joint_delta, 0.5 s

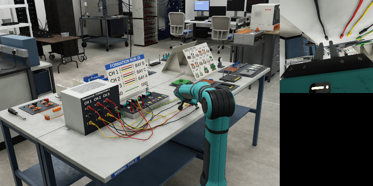R joints 48 -7 116 -49 45 74, 389 -541 49, -5 -74 -67, 100 -7 0, 20. Camera -305 1071 795, 54 -77 -35, -83 -56 -5

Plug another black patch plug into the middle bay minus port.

R525527493492470499500
